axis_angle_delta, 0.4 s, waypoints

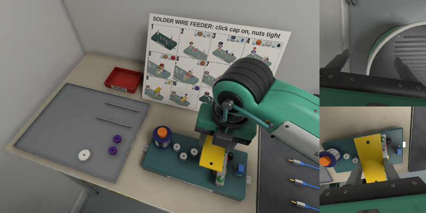R 486 -260 1002, 0 0 -100, -10 -99 0, 51. L 185 246 433, 16 -1 -99, -20 -98 -2, 110. Camera 261 -185 1434, 58 16 -80, 22 -97 -3

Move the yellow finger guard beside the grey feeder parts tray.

right position: 5.7 15.5 0.4; gripper: 4.1
left position: 0.0 0.0 0.0; rotation: -0.59 0.13 -0.80 0.1
